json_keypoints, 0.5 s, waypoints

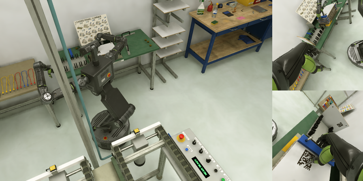R 441 -388 982, 10 -5 -99, 49 87 0, 56, tips 15 11 124, 21 85 125, 4 79 125, -13 80 121, -28 81 109. L 339 274 1169, 1 -1 -100, -43 90 -1, 50, tips 15 -14 125, 21 -79 126, 4 -79 126, -13 -80 122, -28 -82 110. Base. Camera -1106 1022 2442, 38 -57 -73, -84 -54 -1
{"right": {"points": [429.4, -381.8, 1101.6, 422.4, -420.9, 982.2, 459.6, -354.6, 982.5], "thumb": [14.6, 10.9, 123.7], "index": [21.4, 84.9, 124.7], "middle": [4.0, 79.1, 124.8], "ring": [-12.5, 79.5, 121.4], "little": [-27.6, 81.4, 109.0]}, "left": {"points": [338.4, 274.5, 1289.2, 324.3, 305.3, 1168.9, 354.2, 242.3, 1169.5], "thumb": [14.8, -14.4, 124.7], "index": [20.7, -78.9, 125.6], "middle": [3.9, -79.5, 125.5], "ring": [-12.7, -80.2, 122.1], "little": [-28.0, -82.2, 109.5]}, "base": [0.0, 0.0, 0.000]}

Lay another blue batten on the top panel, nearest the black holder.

{"right": {"points": [428.5, -381.2, 1138.6, 422.3, -418.9, 1019.1, 457.9, -355.1, 1019.4], "thumb": [14.8, 12.8, 124.9], "index": [21.3, 79.7, 125.7], "ring": [-12.5, 79.7, 121.4]}, "left": {"points": [338.8, 273.5, 1289.3, 324.7, 304.2, 1169.1, 354.4, 241.6, 1169.6], "little": [-28.0, -82.4, 109.5]}, "base": [0.2, 0.0, 0.000]}
